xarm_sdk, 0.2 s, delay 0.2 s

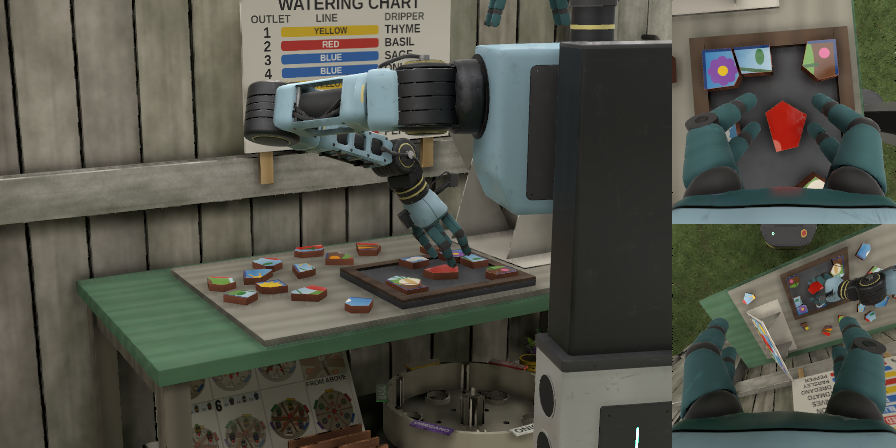R 442 -37 504, 0 0 -100, 0 100 0, 112, tips 19 -66 131, 19 66 131, -19 66 131, -19 -66 131. L 456 99 73, 13 -51 -85, -97 -25 1, 56, tips 19 36 131, 19 -36 131, -19 -36 131, -19 36 131. Base. Camera -1264 549 545, 96 -13 -23, -14 -99 -1
right.set_servo_cartesian([442.1, -36.6, 504.3, -179.9, -0.1, 180.0])
right.set_gripper_position(850)
right.move_thumb(18.6, -65.9, 131.2)
right.move_index(18.6, 65.7, 131.2)
right.move_middle(-18.6, 65.7, 131.2)
right.move_ring(-18.6, -65.7, 131.2)
left.set_servo_cartesian([456.1, 98.8, 73.0, 179.6, -31.9, -75.4])
left.set_gripper_position(429)
left.move_thumb(18.6, 36.4, 130.9)
left.move_index(18.6, -36.2, 131.0)
left.move_middle(-18.6, -36.1, 131.3)
left.move_ring(-18.6, 36.1, 131.2)
base.move(0.0, 0.0, 0.0)

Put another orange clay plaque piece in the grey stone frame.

right.set_servo_cartesian([442.3, -36.5, 504.3, -179.9, -0.1, 180.0])
left.set_servo_cartesian([557.5, 144.2, 81.8, 179.8, -32.2, -49.6])
left.set_gripper_position(414)
left.move_thumb(18.6, 35.4, 131.6)
left.move_index(18.6, -35.3, 130.7)
left.move_middle(-18.6, -35.3, 131.1)
left.move_ring(-18.6, 35.3, 130.9)
base.move(0.1, -0.2, 0.0)
